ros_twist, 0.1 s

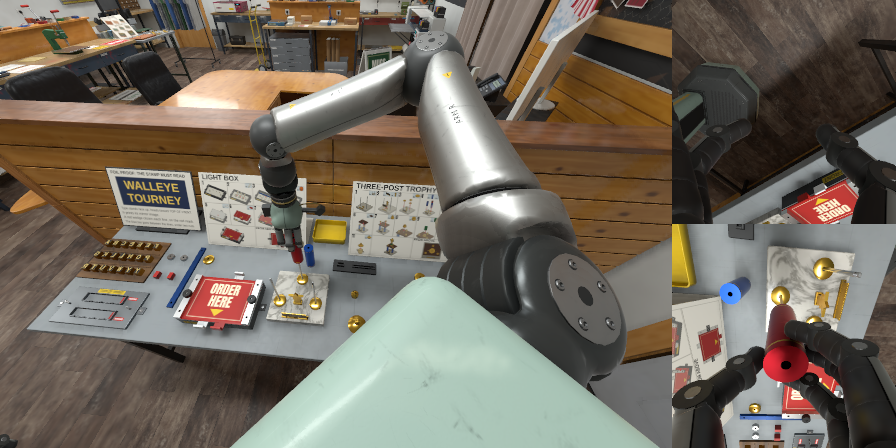R 495 -201 270, -3 2 -100, -81 58 4, 29, tips 0 -23 145, 23 10 146, 0 24 146, -23 2 145. L 421 422 223, 0 0 -100, 100 4 0, 56, tips 0 37 145, 23 -95 136, 0 -36 147, -23 -95 136. Base. Camera 116 -48 780, 51 -42 -75, -63 -77 0

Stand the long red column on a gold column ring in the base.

right_twist: {linear: {x: -0.004, y: 0.000, z: -0.055}, angular: {x: 0.00, y: 0.00, z: 0.00}}
right_gripper: {position: 0.015}
right_thumb: {thumb_x: 0.000, thumb_y: 0.000, thumb_z: 0.000}
right_index: {index_x: 0.000, index_y: 0.000, index_z: 0.000}
right_middle: {middle_x: 0.000, middle_y: 0.000, middle_z: 0.000}
right_ring: {ring_x: 0.000, ring_y: 0.000, ring_z: 0.000}
left_twist: {linear: {x: 0.000, y: 0.000, z: 0.000}, angular: {x: 0.00, y: 0.00, z: 0.00}}
left_gripper: {position: 0.056}
left_thumb: {thumb_x: 0.000, thumb_y: 0.000, thumb_z: 0.000}
left_index: {index_x: 0.000, index_y: 0.000, index_z: 0.000}
left_middle: {middle_x: 0.000, middle_y: 0.000, middle_z: 0.000}
left_ring: {ring_x: 0.000, ring_y: 0.000, ring_z: 0.000}
cmd_vel: {linear: {x: 0.000, y: 0.000}, angular: {z: 0.00}}
